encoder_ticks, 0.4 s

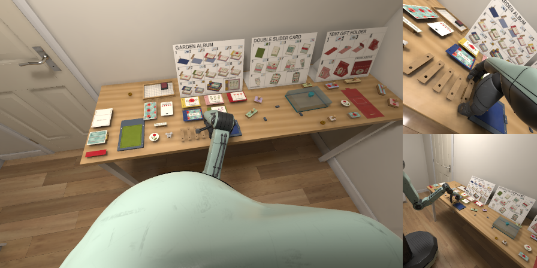R joints 34 8 121 15 -93 -20, 528 -219 29, 2 -1 -100, 99 -16 2, 77, tips 20 8 148, 31 104 150, 8 105 150, -14 51 68. Torso joints 553. Base. Head -19 58. Camera 96 -23 720, 51 -18 -84, -33 -94 0
2437,2143,3422,2220,986,1825,77,20,8,148,31,104,150,8,105,150,-14,51,68,553,0,0,2048,1829,2703

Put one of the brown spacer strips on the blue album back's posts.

2484,2207,3443,2251,894,1816,62,21,17,148,30,99,150,8,100,150,-14,51,68,553,0,0,2048,1829,2703
